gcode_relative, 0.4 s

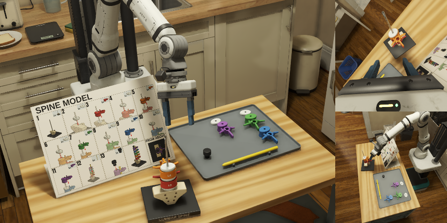R 643 74 1074, 43 -14 -89, -66 -72 -21, 65. Base. Camera 1768 -372 1893, -79 29 -54, 38 92 -6

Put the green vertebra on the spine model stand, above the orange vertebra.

G91 G1 X-28.8 Y53.0 Z-2.9 A11.5 B5.3 C-19.1 S65.5
